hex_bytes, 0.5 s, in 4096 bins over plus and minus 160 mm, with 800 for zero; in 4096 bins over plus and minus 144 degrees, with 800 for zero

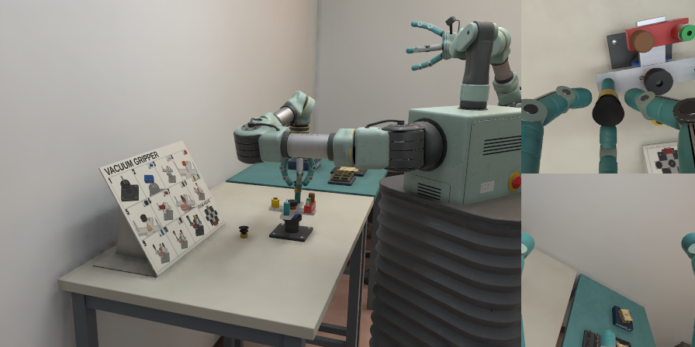R 500 -22 1656, -91 7 41, 40 -12 91, 142, tips 0 -82 147, 71 41 147, -71 41 147. L 120 390 1479, 0 100 0, 1 0 -100, 37, tips 0 27 146, 23 -13 146, -23 -13 147. Base. Camera 538, 0 24 97, 100 -1 0

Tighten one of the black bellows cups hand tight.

8008008008008008000008008008008008008008008008008038058007FE8007FDCDA8007D28007D481280183581A801800800800
